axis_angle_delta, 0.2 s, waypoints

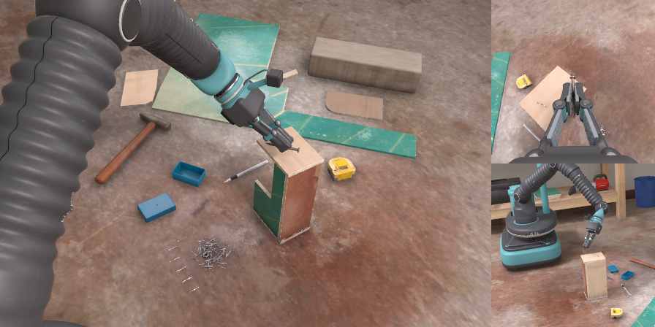R 662 287 296, 48 -56 -67, -75 -66 1, 4. Camera 188 -277 982, 39 58 -72, 84 -54 3

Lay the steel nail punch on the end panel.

position: 3.4 0.8 -1.7; rotation: 0.02 -0.26 -0.97 2.3; gripper: 0.0
